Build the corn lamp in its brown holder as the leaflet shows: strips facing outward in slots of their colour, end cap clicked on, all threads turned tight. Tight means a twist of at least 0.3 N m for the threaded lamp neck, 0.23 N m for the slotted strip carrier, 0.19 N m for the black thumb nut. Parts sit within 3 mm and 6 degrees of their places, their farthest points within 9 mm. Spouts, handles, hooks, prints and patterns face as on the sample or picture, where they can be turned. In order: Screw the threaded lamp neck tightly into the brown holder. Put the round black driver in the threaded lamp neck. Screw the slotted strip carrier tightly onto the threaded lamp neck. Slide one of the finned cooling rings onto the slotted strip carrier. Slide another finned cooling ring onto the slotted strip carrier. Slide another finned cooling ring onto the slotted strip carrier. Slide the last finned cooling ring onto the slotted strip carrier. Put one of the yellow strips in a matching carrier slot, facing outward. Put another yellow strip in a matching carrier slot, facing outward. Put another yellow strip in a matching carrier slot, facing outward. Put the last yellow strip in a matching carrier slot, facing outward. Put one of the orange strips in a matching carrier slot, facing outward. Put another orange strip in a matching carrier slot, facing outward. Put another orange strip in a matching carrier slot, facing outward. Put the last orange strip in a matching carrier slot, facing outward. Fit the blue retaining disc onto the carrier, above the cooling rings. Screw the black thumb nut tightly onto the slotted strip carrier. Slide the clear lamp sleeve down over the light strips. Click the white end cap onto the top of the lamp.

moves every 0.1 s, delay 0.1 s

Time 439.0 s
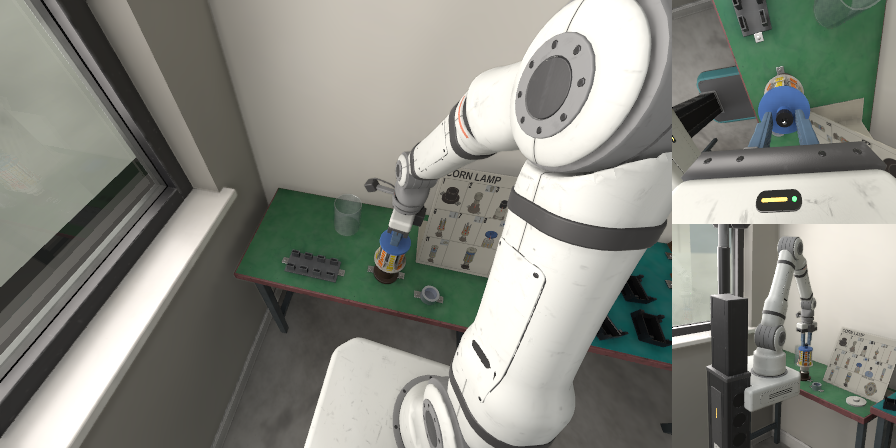C553 R542652354500600500526500597033e546523293

R500500500500440500500
R500499499500440500500
R500499500500441500500
R500500500500441499500
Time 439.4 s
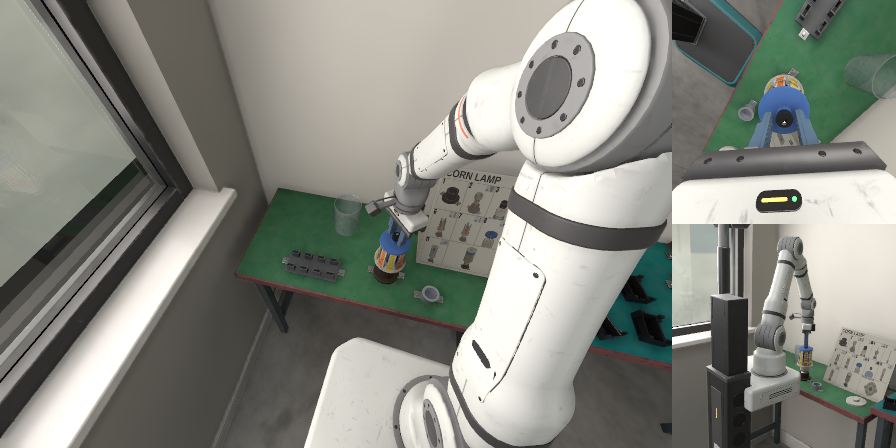C553 R542652354500600500445500584033e546523293

R500500500500441500500
R500500500500446500500
R501500500500466500500
R500500500500486500500
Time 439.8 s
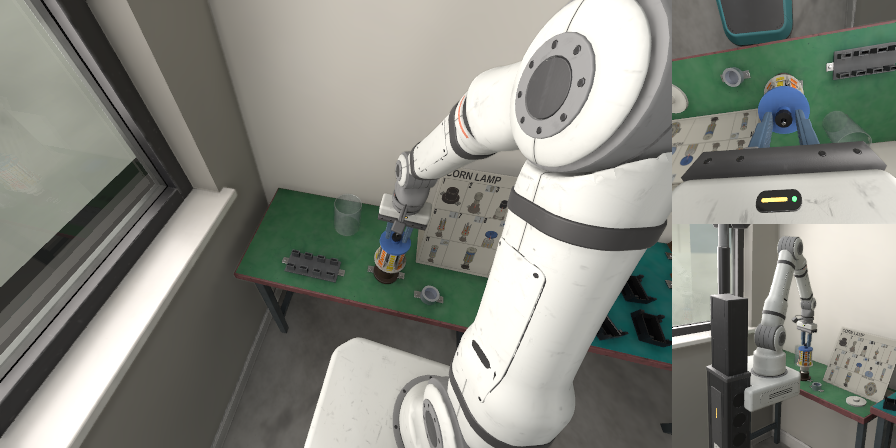C553 R542652354500600500402500522033e546523293

hold
R500499500500500500468
hold
R500500500
